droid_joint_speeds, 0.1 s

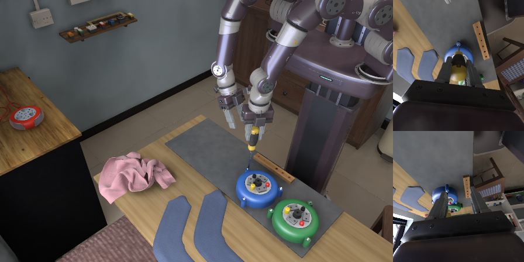R joints 8 25 63 83 65 29 -161, 361 -129 165, -1 45 -89, -100 0 1, 52. L joints -28 42 21 92 0 25 81, 426 -2 220, 1 0 -100, -80 60 -1, 32. Torso joints 870. Base. Camera 1125 474 976, -50 -55 -67, -74 67 0

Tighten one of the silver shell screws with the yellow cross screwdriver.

[0.00, 0.00, 0.00, 0.00, 0.00, 0.00, 0.00, 0.44, -0.02, 0.02, 0.00, -0.04, -0.09, 0.05, 2.17, 0.84, 0.000, 0.000, 0.000, 0.00]
